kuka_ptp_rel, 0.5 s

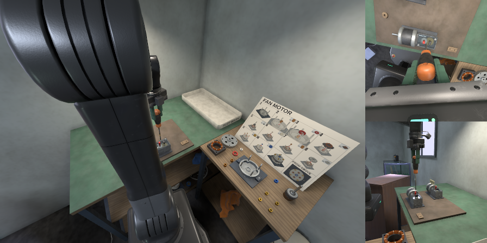R joints 4 10 94 0 76 -33, 420 -88 1132, -1 1 -100, 48 -88 -1, 31. Torso joints 479. Camera -90 -29 1528, 71 -26 -66, -35 -94 0

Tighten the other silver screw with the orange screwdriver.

PTP_REL {A1 -1.93, A2 -1.60, A3 1.72, A4 -0.40, A5 -0.04, A6 -54.14}
GRIP(0.1)
